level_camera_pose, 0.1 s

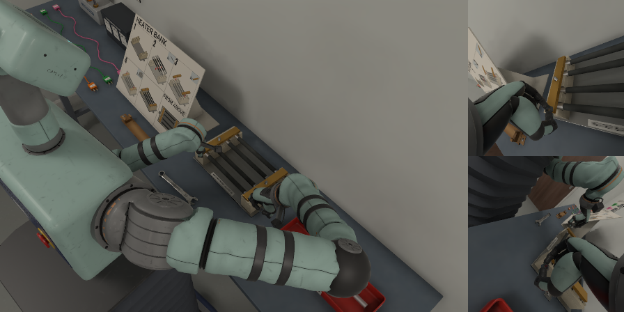R 63 928 572, 0 100 0, -73 0 69, 3, tips 15 27 90, 15 49 91, 6 37 53. L -112 930 794, -1 100 -1, -5 -1 -100, 3, tips 15 -28 90, 15 -49 92, 5 -38 52. Base. Camera 1011, -1 77 64, 100 1 0
R516732393500600500427500569003t500500500i500500500m500500500 L472733448499600499495499400003t500500500i500500500m500500500 B500500500

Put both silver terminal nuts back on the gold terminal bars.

R517732403500600500417500556000t501507497i501493497 L476732454500600500510500401000t501492497i501508496
